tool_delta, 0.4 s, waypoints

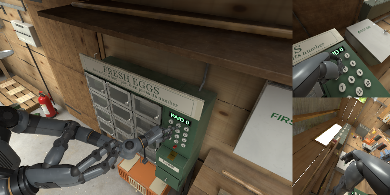R -127 309 248, 47 -15 87, 88 7 -46, 96, tips 17 -13 122, 29 106 124, 6 107 125, -18 107 121. L 107 738 592, 72 57 40, -49 82 -29, 0, tips 35 -77 95, 30 -111 121, 6 -40 65, -13 -38 60. Camera 1930, -1 63 78, 100 2 0

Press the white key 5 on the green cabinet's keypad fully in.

R501499498500500500500 L502535519500500500500t500500501i500501500m500500501r500500500
